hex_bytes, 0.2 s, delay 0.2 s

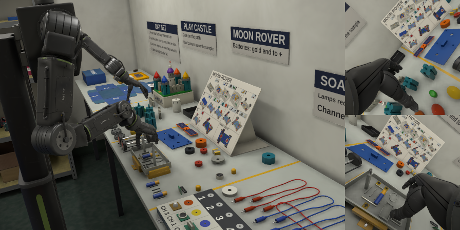R -149 548 1170, -5 99 13, 93 0 37, 41, tips 13 3 104, 13 76 106, 5 37 62, -8 34 55, -19 34 49. L -230 489 1613, 0 100 -1, -98 0 -21, 81, tips 13 10 103, 18 -89 104, 3 -90 105, -11 -90 102, -24 -88 86. Base. Camera 1451, -3 35 94, 100 9 0

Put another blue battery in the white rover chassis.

5D47997C47F679780D7C58008008008008008008008008008008008008008008008067FE7FE800800800000800800800800800800800800800800800800800800800800800800
